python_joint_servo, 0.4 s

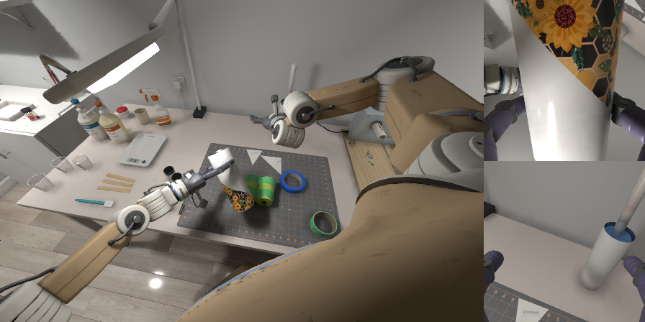R joints 84 61 -106 120 -57 -81 -116, 488 -464 1031, 80 -48 -37, -46 -88 15, 119, tips 0 -68 146, 0 67 147. L joints 49 -5 -78 51 -11 28 -4, 411 -214 984, 9 -100 -3, 71 8 -70, 64, tips 0 44 145, 0 -36 146. Torso joints 562. Camera 81 -47 1428, 53 -37 -76, -58 -82 0
right.servo_j([1.466, 1.072, -1.845, 2.086, -0.996, -1.422, -2.018])
right.gripper.move(0.119)
right.move_thumb(0.000, -0.068, 0.146)
right.move_index(0.000, 0.067, 0.147)
left.servo_j([0.852, -0.086, -1.366, 0.894, -0.187, 0.497, -0.077])
left.gripper.move(0.064)
left.move_thumb(0.000, 0.044, 0.145)
left.move_index(0.000, -0.036, 0.146)
torso.move(0.562)

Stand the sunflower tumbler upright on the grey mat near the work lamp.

right.servo_j([1.522, 1.145, -1.556, 2.319, -1.243, -0.923, -2.135])
right.gripper.move(0.120)
right.move_index(0.000, 0.068, 0.147)
left.servo_j([0.891, -0.090, -1.435, 0.874, -0.097, 0.498, -0.248])
left.gripper.move(0.049)
left.move_thumb(0.000, 0.002, 0.133)
left.move_index(0.000, 0.022, 0.115)
